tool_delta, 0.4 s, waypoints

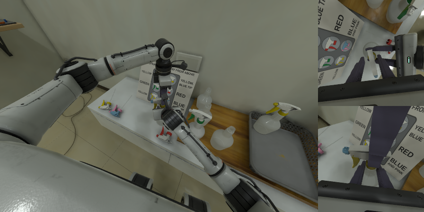R 19 486 422, -12 62 78, 99 0 15, 36. L 22 411 418, 1 100 0, 13 0 -99, 44. Base. Camera 995, 0 74 67, 100 0 0

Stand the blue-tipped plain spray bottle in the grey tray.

R521500483500501500494 L500500446500500500500 B500500500
